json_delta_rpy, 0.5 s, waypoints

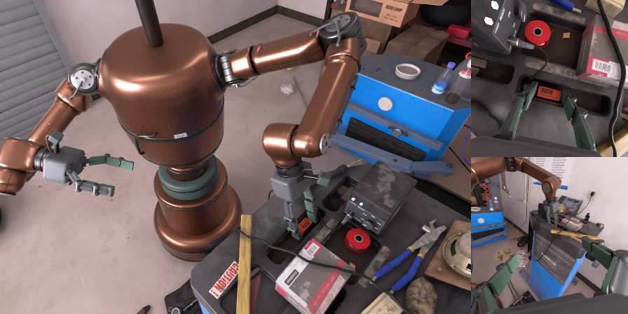R 489 -36 122, 10 96 -27, 91 2 42, 138. L 559 435 -1, 26 26 -93, 71 -71 0, 60. Camera 985 275 718, -69 -3 -73, 0 100 -3

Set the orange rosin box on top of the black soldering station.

{"right": {"position": {"x": -0.1, "y": 0.1, "z": 0.0}}, "left": {"position": {"x": -0.4, "y": 0.5, "z": -4.1}, "rotation": {"roll": 0.0, "pitch": -0.2, "yaw": 0.0}, "grip": 0.36}}
